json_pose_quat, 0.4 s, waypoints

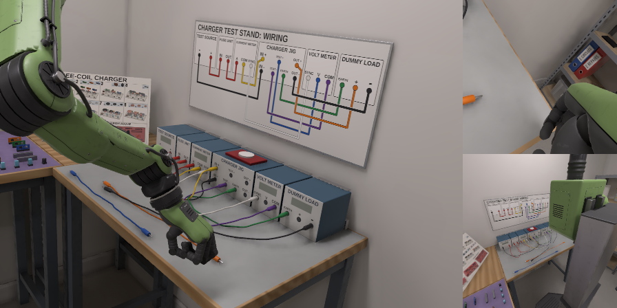R 229 -454 57, -3 6 -100, 46 -89 -6, 6, tips 18 32 106, 18 63 108, 6 43 74, -10 40 66. Base. Camera -287 -967 536, 73 61 -31, 66 -74 11
{"arm": {"position": [0.229, -0.454, 0.057], "rotation": [0.031, -0.971, -0.238, 0.007], "gripper": 0.006, "thumb": [0.018, 0.032, 0.106], "index": [0.018, 0.063, 0.108], "middle": [0.006, 0.043, 0.074], "ring": [-0.010, 0.040, 0.066]}, "base": [0.000, 0.000, 0.000]}

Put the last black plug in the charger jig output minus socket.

{"arm": {"position": [0.231, -0.454, 0.058], "rotation": [0.029, -0.971, -0.236, 0.008], "thumb": [0.017, 0.031, 0.106], "middle": [0.007, 0.043, 0.073], "ring": [-0.010, 0.041, 0.065]}, "base": [-0.001, 0.000, 0.208]}
